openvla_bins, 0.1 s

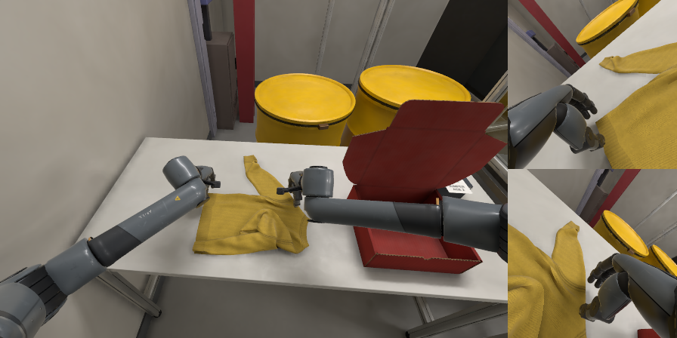R 139 91 760, 0 70 72, -1 -72 70, 42, tips 17 16 124, 26 74 125, 6 75 125, -15 75 121. L -159 76 782, 1 71 70, -8 70 -71, 40, tips 17 -18 124, 26 -74 125, 6 -74 125, -15 -74 121. Base. Head 7 46. Camera 669, 0 -70 -72

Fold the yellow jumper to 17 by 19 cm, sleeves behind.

127 127 131 128 126 126 95 128 129 128 128 128 128 128 128 128 128 128 128 129 127 131 128 128 128 96 128 126 128 128 130 128 128 129 128 128 129 128 128 128 128 128 128
